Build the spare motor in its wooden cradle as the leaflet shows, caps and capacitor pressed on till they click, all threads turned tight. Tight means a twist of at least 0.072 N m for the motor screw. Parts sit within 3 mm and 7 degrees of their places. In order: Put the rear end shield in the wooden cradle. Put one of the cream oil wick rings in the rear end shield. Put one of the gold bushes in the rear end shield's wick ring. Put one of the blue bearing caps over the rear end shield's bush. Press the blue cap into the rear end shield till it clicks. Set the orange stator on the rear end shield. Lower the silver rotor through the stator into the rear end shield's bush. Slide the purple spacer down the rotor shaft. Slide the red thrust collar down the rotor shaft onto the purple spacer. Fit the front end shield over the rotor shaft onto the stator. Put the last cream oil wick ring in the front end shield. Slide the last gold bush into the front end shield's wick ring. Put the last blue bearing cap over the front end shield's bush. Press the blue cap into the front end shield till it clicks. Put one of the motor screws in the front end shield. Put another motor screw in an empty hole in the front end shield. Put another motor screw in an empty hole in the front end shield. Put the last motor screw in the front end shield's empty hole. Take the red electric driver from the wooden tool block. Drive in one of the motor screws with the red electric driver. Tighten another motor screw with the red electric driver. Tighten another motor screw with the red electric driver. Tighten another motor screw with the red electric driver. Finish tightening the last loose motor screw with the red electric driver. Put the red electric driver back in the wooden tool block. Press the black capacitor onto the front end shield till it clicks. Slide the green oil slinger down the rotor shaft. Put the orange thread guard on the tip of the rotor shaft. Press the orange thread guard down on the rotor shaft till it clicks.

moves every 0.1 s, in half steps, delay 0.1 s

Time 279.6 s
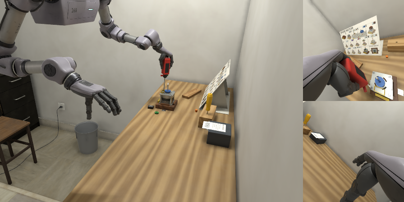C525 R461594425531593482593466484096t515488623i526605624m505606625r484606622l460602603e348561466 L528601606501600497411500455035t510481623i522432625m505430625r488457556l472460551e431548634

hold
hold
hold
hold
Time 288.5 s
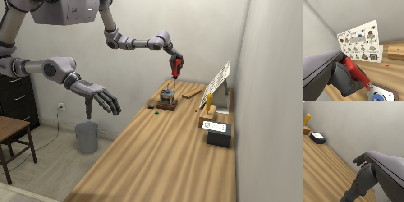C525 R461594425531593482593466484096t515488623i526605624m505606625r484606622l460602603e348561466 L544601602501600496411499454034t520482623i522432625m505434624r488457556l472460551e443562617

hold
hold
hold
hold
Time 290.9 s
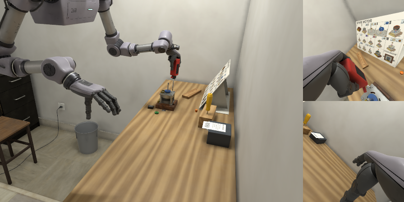C525 R461594425531593482593466484096t515488623i526605624m505606625r484606622l460602603e348561466 L542600601503600497443499418034t507481622i522432625m505430625r488457556l472460551e448570601

hold
hold
Lt515439466
L501492502500502500500
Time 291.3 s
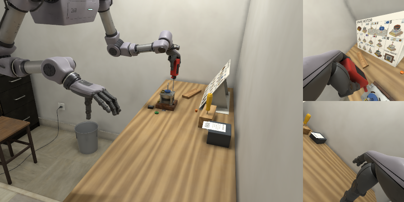C525 R461594425531593482593466484096t515488623i526605624m505606625r484606622l460602603e348561466 L542600601503600497443499418035t512481623i522432625m505431625r488457556l472460551e448570600

L500482500500506500500
L490476504500512500500
L477480507500520500500
L461486507500528500500
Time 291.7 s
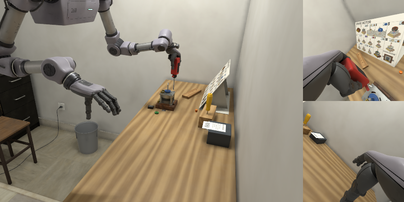C525 R461594425531593482593466484096t515488623i526605624m505606625r484606622l460602603e348561466 L541598601503600497439499420035t518482623i522432625m505433624r488457556l472460551e447569603

L455488500500534500500t509438464m500528484
L454492493500534500500
L454496484500534500500
L456500477498534501500
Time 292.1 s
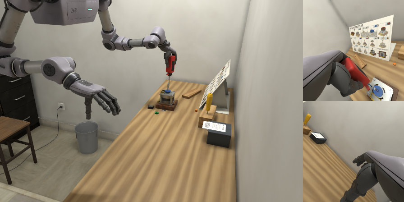C525 R461594425531593482593466484096t515488623i526605624m505606625r484606622l460602603e348561466 L533596602502600497424499435035t520482624i522431625m505434624r488457556l472460551e437563617

L461500473498532501500
L468502470500522500500
L471506464499512498500
L477508464
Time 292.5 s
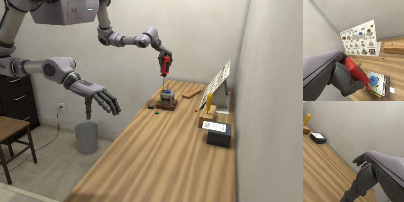C525 R461594425531593482593466484096t515488623i526605624m505606625r484606622l460602603e348561466 L524596597501600497412499453034t522482624i522431625m505434624r488457556l472460551e428559623

L483506472498500501500
L490504482
L496500490
hold
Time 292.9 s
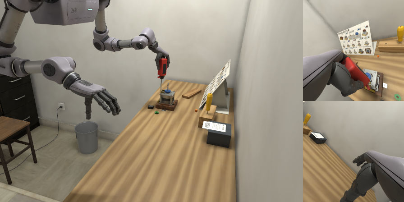C525 R461594425531593482593466484096t515488623i526605624m505606625r484606622l460602603e348561466 L520598591501600496411499454034t522482624i522431625m505434624r488457556l472460551e423565613

hold
hold
L501500502500500497500
L503502503
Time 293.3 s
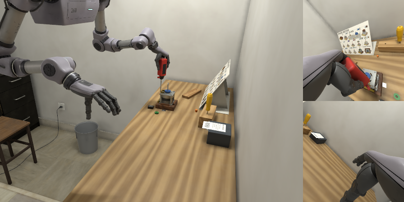C525 R461594425531593482593466484096t515488623i526605624m505606625r484606622l460602603e348561466 L520598590501600496411499454034t522482624i522431625m505434624r488457556l472460551e423565612

L500504503500500497500
L501504502500500497500
L501504502t504438465i497531487m500526486
L501504502
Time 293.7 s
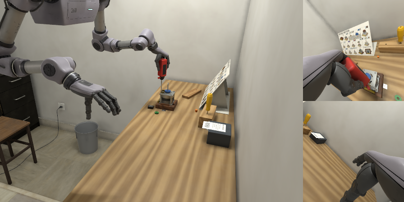C525 R461594425531593482593466484096t515488623i526605624m505606625r484606622l460602603e348561466 L521599591503600496411501454034t522482624i522432625m505434624r488457556l472460551e422565612

L500504500
L500506500
L500506500
L501508502
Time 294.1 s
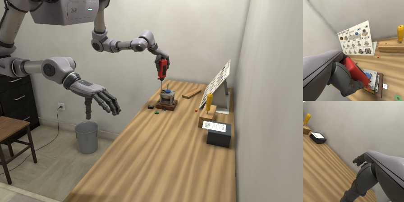C525 R461594425531593482593466484096t515488623i526605624m505606625r484606622l460602603e348561466 L521600591503600496411501454034t521482624i522432625m505434624r488457556l472460551e421566611

L500512500
L500516500
L497520500
L496524501
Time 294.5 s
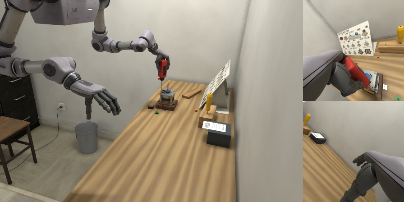C525 R461594425531593482593466484096t515488623i526605624m505606625r484606622l460602603e348561466 L521600591503600496411501455034t521482623i522432625m505434624r488457556l472460551e421566611

Lt503438465
L494524502
hold
hold
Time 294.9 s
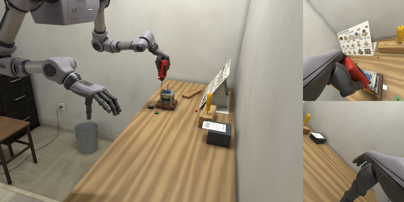C525 R461594425531593482593466484096t515488623i526605624m505606625r484606622l460602603e348561466 L522600591503600496411501455035t517482623i522432625m505433624r488457556l472460551e421566611

hold
hold
hold
hold
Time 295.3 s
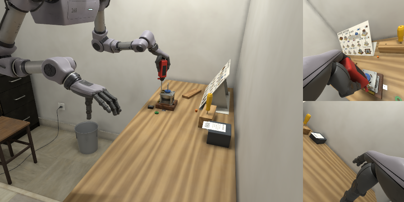C525 R461594425531593482593466484096t515488623i526605624m505606625r484606622l460602603e348561466 L522601591503600496411501455035t514482623i522432625m505432624r488457556l472460551e422566611

hold
hold
hold
hold
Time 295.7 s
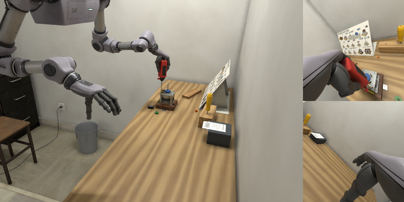C525 R461594425531593482593466484096t515488623i526605624m505606625r484606622l460602603e348561466 L522601591503600496411501455035t513481623i522432625m505432624r488457556l472460551e421566611

hold
L494520500
hold
hold
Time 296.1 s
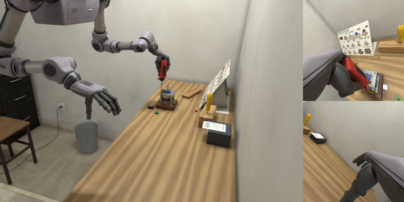C525 R461594425531593482593466484096t515488623i526605624m505606625r484606622l460602603e348561466 L522601591503600496411501455035t513481623i522432625m505432624r488457556l472460551e421566610

hold
hold
hold
hold
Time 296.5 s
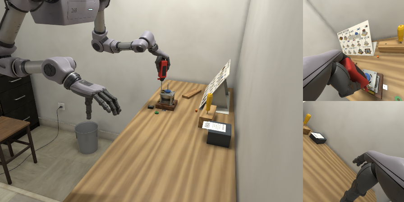C525 R461594425531593482593466484096t515488623i526605624m505606625r484606622l460602603e348561466 L521601591503600496411501455035t513481623i522432625m505432624r488457556l472460551e421566610

hold
hold
hold
hold
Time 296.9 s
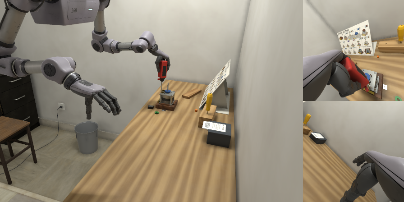C525 R461594425531593482593466484096t515488623i526605624m505606625r484606622l460602603e348561466 L522601591503600496411501454035t515481623i522431625m505432624r488457556l472460551e421566610

hold
Lt503439465m500526486
Lt498438465m500522488
hold
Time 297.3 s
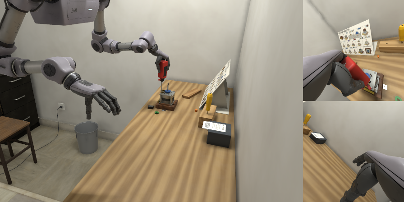C525 R461594425531593482593466484096t515488623i526605624m505606625r484606622l460602603e348561466 L521602591503600496412501453034t524482623i522431625m505436623r488457556l472460551e421566609

L496508501500502500500
L494502500500500500500t496438465
L494498500503494500500
L494494500503488500500
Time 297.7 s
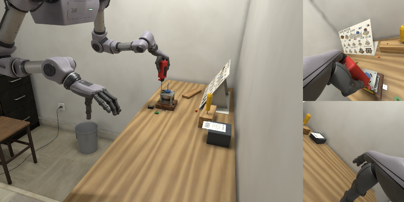C525 R461594425531593482593466484096t515488623i526605624m505606625r484606622l460602603e348561466 L521601591503600496413501450034t523482623i522431625m505435624r488457556l472460551e421567609

L497492500500480500500t497438465
L498492501500474500500
L498492501500470500500t500439465m500526486
L497492500500468500500
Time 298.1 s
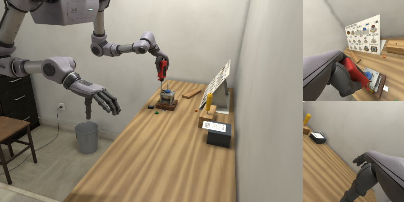C525 R461594425531593482593466484096t515488623i526605624m505606625r484606622l460602603e348561466 L520601590504600497426501433035t513481623i522431625m505432625r488457556l472460551e423572598

L496492501500466500500t505440466m500529485
L497492500501466502500
L498492501501480502500
Lt513440467i498528487
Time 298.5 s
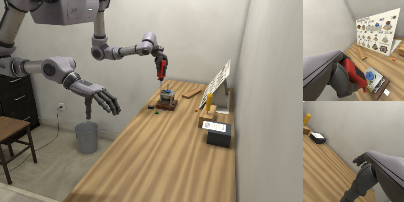C525 R461594425531593482593466484096t515488623i526605624m505606625r484606622l460602603e348561466 L520600590505600498443501418033t499480621i522435625m505430625r488456556l472460551e426575589

Lt521441469i498526488m500532484
hold
Lt525441468
hold
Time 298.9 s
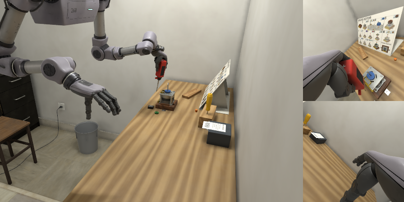C525 R461594425531593482593466484096t515488623i526605624m505606625r484606622l460602603e348561466 L520600591505600498443501418032t498480621i522435625m505430625r488456556l472460551e426575589

L500494500500502500500
L500484500500506500500t523440467
L507480499500514500500
L520484496500524500500
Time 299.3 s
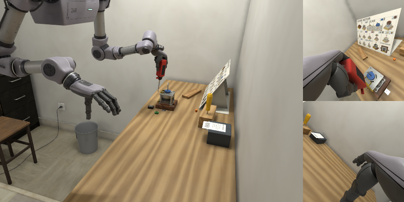C525 R461594425531593482593466484096t515488623i526605624m505606625r484606622l460602603e348561466 L520599590505600498440501420034t506481622i522434625m505431625r488457556l472460551e426575590

L532490491500532500500t517438465i498528487m500530484
L536494490500536500500
L538496488500538500500
L538498488500538500500
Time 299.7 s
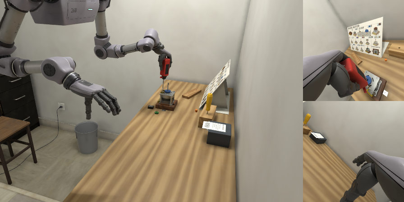C525 R461594425531593482593466484096t515488623i526605624m505606625r484606622l460602603e348561466 L526597589504600497424501435035t510482623i522433625m505432625r488457556l472460551e429573595

L536498487500532500500
L535498488499524498500
L532500488499516498500
L530500489t515438464i498529487
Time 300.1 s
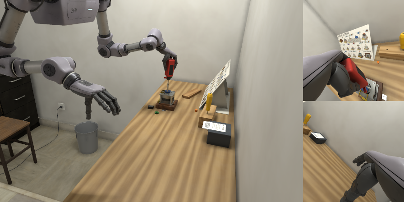C525 R461594425531593482593466484096t515488623i526605624m505606625r484606622l460602603e348561466 L534597586503600496411501454035t511482623i522433625m505432625r488457556l472460551e435572599

L523500490
hold
hold
Lm500527485
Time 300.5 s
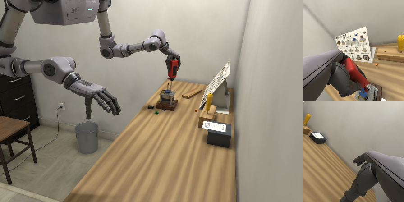C525 R461594425531593482593466484096t515488623i526605624m505606625r484606622l460602603e348561466 L537598585503600496411501454035t515482623i522432625m505433624r488457556l472460551e438573596

hold
hold
L500500500497500497500
L503502500496500495500
L503504500496500495500
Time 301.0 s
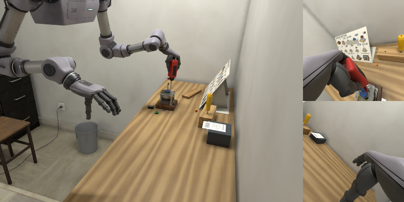C525 R461594425531593482593466484096t515488623i526605624m505606625r484606622l460602603e348561466 L537598584504600496411501454035t515482623i522432625m505433624r488457556l472460551e437573597

L503504500496500495500
L502504499
L500504500
L500506500
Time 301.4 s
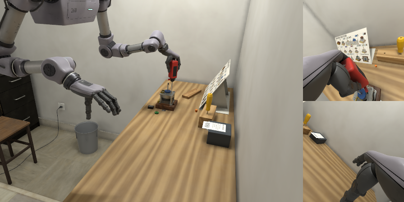C525 R461594425531593482593466484096t515488623i526605624m505606625r484606622l460602603e348561466 L537599584507600493411503454035t515482623i522432625m505433624r488457556l472460551e435572598

L500506500
L500508500
L500508500
L500510500
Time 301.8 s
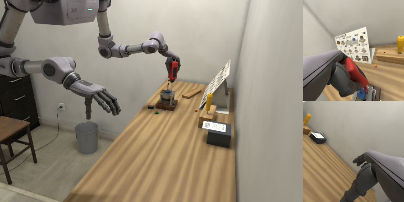C525 R461594425531593482593466484096t515488623i526605624m505606625r484606622l460602603e348561466 L537601584507600493411503454035t515482623i522432625m505433624r488457556l472460551e435573597

L498514501
L498516501
L497518500
Lt508438465m500527486
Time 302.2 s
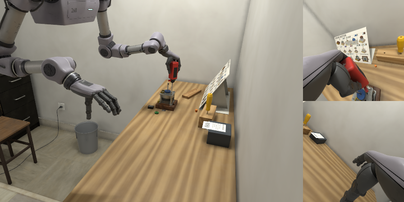C525 R461594425531593482593466484096t515488623i526605624m505606625r484606622l460602603e348561466 L538601584507599493411503454035t516482623i522432625m505433624r488457556l472460551e435572598

hold
hold
hold
hold
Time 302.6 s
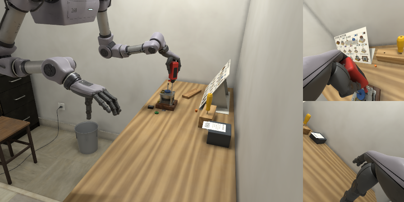C525 R461594425531593482593466484096t515488623i526605624m505606625r484606622l460602603e348561466 L538601584507600493411503454035t514482623i522432625m505432624r488457556l472460551e435573597

hold
hold
hold
hold
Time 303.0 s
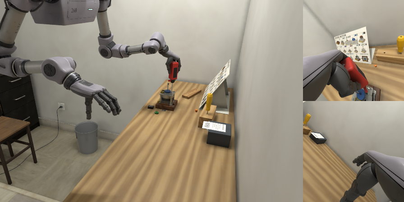C525 R461594425531593482593466484096t515488623i526605624m505606625r484606622l460602603e348561466 L538601584507600493411503454035t514482623i522432625m505432624r488457556l472460551e435573597

hold
L496514498
hold
hold
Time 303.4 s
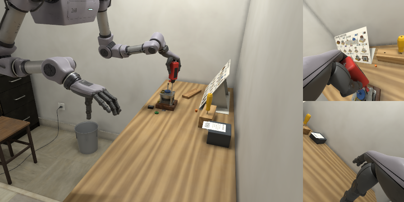C525 R461594425531593482593466484096t515488623i526605624m505606625r484606622l460602603e348561466 L538601584507600493411503454035t519482623i522431625m505434624r488457556l472460551e435573597

Lt503438465m500525487
L496508498500500500500
L496500498500498500500
L496496498500494500500
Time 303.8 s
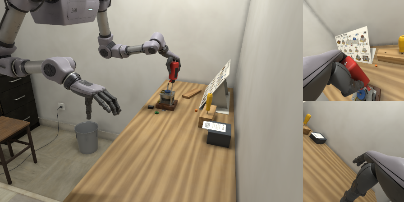C525 R461594425531593482593466484096t515488623i526605624m505606625r484606622l460602603e348561466 L538601585507599493412503452034t523482623i522431625m505435624r488457556l472460551e435573597

L497492497500488500500t498438465m500523488
L499490498500480500500
L499490498500472500500
L500492500500468500500
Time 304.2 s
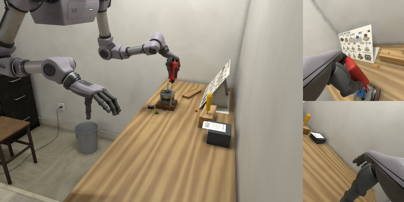C525 R461594425531593482593466484096t515488623i526605624m505606625r484606622l460602603e348561466 L537601584508600494420503440035t517482623i522431625m505433624r488457556l472460551e437575590

L500492500500466500500t504439466m500527486
L498492501500464500500
L498494501500466500500t510440467m500530485
L498494501501480502500
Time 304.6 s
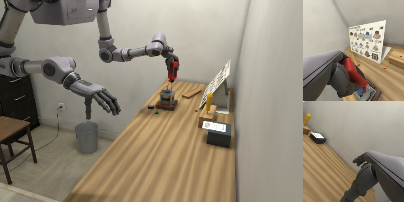C525 R461594425531593482593466484096t515488623i526605624m505606625r484606622l460602603e348561466 L537600584509599496436503423034t507480622i522432625m505430625r488457556l472460551e439576583

hold
Lt520440468i498527488m500531484
hold
L502496499t523440467m500531483
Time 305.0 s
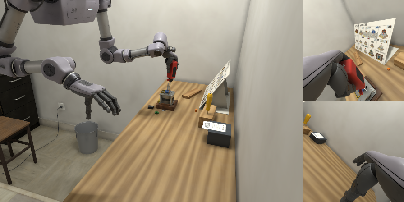C525 R461594425531593482593466484096t515488623i526605624m505606625r484606622l460602603e348561466 L537600584509600497443503418033t501480622i522434625m505430625r488456556l472460551e441576580

L502480499500506500500
L506464498500514500500
L528460489500526500500
L553468475500538500500t519439465m500530484
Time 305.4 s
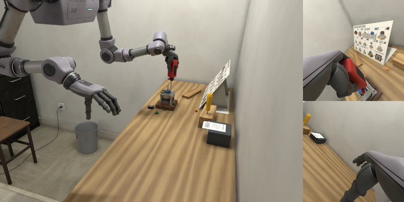C525 R461594425531593482593466484096t515488623i526605624m505606625r484606622l460602603e348561466 L537596584509600497438503422034t506481622i522433625m505431625r488457556l472460551e443576581

L578486461500550500500
L591502455500558500500
L597512452500560500500
L598514451499560498500
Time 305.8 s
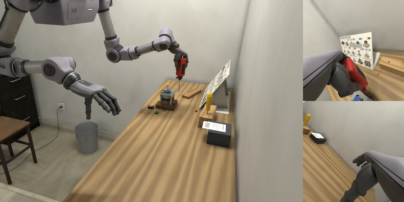C525 R461594425531593482593466484096t515488623i526605624m505606625r484606622l460602603e348561466 L551594577507600495417503444035t512482623i522432625m505432624r488457556l472460551e451575581

L598514451499560498500
L601512451499562498500
L601512451499562498500
L594512452499558498500
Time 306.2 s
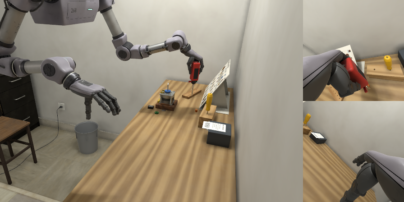C525 R461594425531593482593466484096t515488623i526605624m505606625r484606622l460602603e348561466 L571597567504600492401503484035t513482623i522432625m505432624r488457556l472460551e467570578

L585510457499552498500
L576510462499546498500
L560514471500538500500
L545522476500532500500
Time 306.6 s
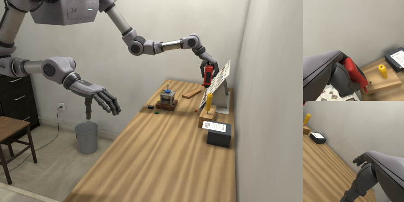C525 R461594425531593482593466484096t515488623i526605624m505606625r484606622l460602603e348561466 L590600557500600491403503525035t513482623i522432625m505432624r488457556l472460551e488558573

L526524485499524498500
L513522494499516498500
L503514500
L500504500500502500500
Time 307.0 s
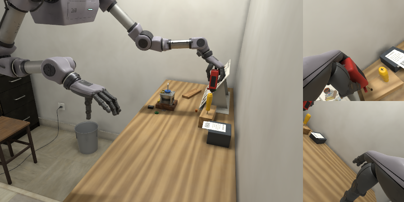C525 R461594425531593482593466484096t515488623i526605624m505606625r484606622l460602603e348561466 L595604555499600490408503539035t513482623i522432625m505432624r488457556l472460551e493553571

hold
hold
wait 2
L501500502
L501506502
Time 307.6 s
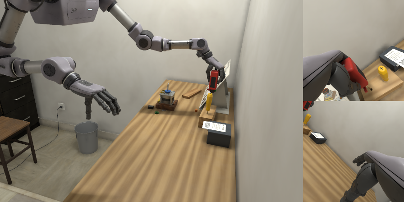C525 R461594425531593482593466484096t515488623i526605624m505606625r484606622l460602603e348561466 L595605555499600490408503540035t513482623i522432625m505432624r488457556l472460551e493553571

L501510502
L500510500
L500508500
L500506500
